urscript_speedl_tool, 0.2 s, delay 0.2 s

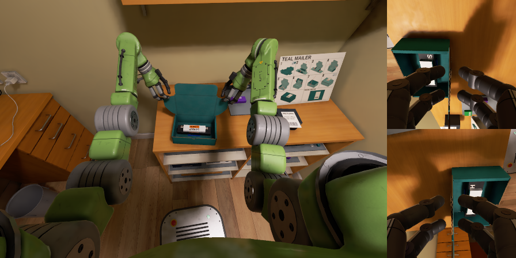R 165 503 531, -37 93 1, -6 -1 -100, 17, tips 18 -16 146, 18 17 146, -18 16 147, -18 -16 146. L -146 500 551, 37 93 -2, 6 0 100, 17, tips 18 16 147, 18 -16 146, -18 -16 147, -18 16 146. Base. Camera 1476, 0 83 56, 100 0 0

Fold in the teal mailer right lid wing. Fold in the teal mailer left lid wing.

speedl(in_tool([-0.002, 0.010, 0.071, 0.07, 0.00, 0.22]), a=5) # right
rq_move(221) # right
set_thumb([0.000, 0.000, 0.000]) # right
set_index([0.000, 0.000, 0.000]) # right
set_middle([0.000, 0.000, 0.000]) # right
set_ring([0.000, 0.000, 0.000]) # right
speedl(in_tool([-0.002, -0.011, 0.078, -0.08, 0.00, -0.24]), a=5) # left
rq_move(221) # left
set_thumb([0.000, 0.000, 0.000]) # left
set_index([0.000, 0.000, 0.000]) # left
set_middle([0.000, 0.000, 0.000]) # left
set_ring([0.000, 0.000, 0.000]) # left
set_base([0.000, 0.000, 0.00])
